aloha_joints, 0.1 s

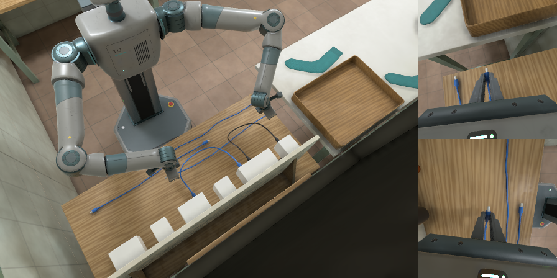R joints 84 25 -100 97 -98 80 -10, 600 -93 79, 0 -3 -100, -99 11 0, 14. L joints 95 59 -121 103 -115 83 -42, 561 528 78, 2 47 -88, 100 -5 0, 14. Torso joints 726. Base. Camera 989 -157 1396, -32 22 -92, 51 86 3
[1.653, 1.031, -2.114, 1.803, -2.005, 1.447, -0.735, 0.11, 1.470, 0.435, -1.754, 1.693, -1.704, 1.389, -0.177, 0.11, 0.726, 0.000, 0.000, 0.000]

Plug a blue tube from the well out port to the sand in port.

[1.671, 1.092, -2.122, 1.922, -2.031, 1.487, -0.684, 0.00, 1.478, 0.466, -1.757, 1.817, -1.720, 1.402, -0.088, 0.00, 0.726, 0.000, 0.000, 0.000]
